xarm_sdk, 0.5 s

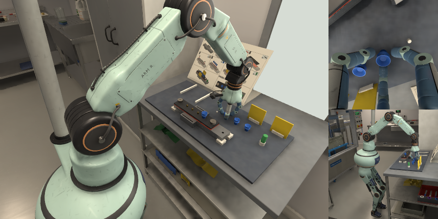R 553 -47 38, 0 0 -100, 87 50 0, 34, tips 0 -25 147, 22 12 147, -21 13 147. Base. Camera -92 -391 597, 48 62 -62, 78 -62 -2
arm.set_servo_cartesian([553.0, -47.4, 37.8, 179.8, 0.0, 120.0])
arm.set_gripper_position(202)
arm.move_thumb(0.0, -24.9, 146.6)
arm.move_index(21.6, 12.0, 147.0)
arm.move_middle(-21.4, 12.8, 146.7)
base.move(0.0, 0.0, 0.0)

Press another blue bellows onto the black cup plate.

arm.set_servo_cartesian([553.1, -47.4, 36.5, 179.8, 0.1, 119.9])
arm.set_gripper_position(136)
arm.move_thumb(0.0, -19.9, 146.6)
arm.move_index(16.6, 9.0, 147.0)
arm.move_middle(-17.4, 9.8, 146.8)
